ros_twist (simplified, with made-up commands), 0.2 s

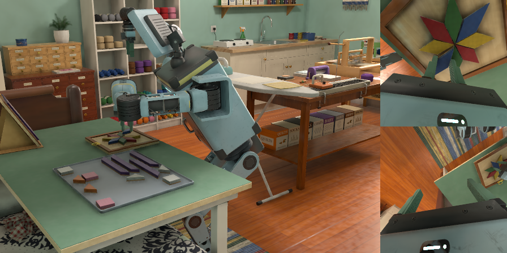R 293 -403 1196, 0 0 -100, 0 100 0, 110. L 380 -55 877, 0 0 -100, 91 -43 0, 30. Base. Camera 646 1889 1455, -28 -92 -28, -96 29 -1

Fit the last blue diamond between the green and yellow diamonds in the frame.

right_twist: {linear: {x: 0.000, y: 0.000, z: 0.000}, angular: {x: 0.00, y: 0.00, z: 0.00}}
right_gripper: {position: 0.110}
left_twist: {linear: {x: 0.005, y: -0.001, z: -0.038}, angular: {x: 0.00, y: 0.00, z: -0.02}}
left_gripper: {position: 0.026}
cmd_vel: {linear: {x: 0.000, y: 0.000}, angular: {z: 0.00}}
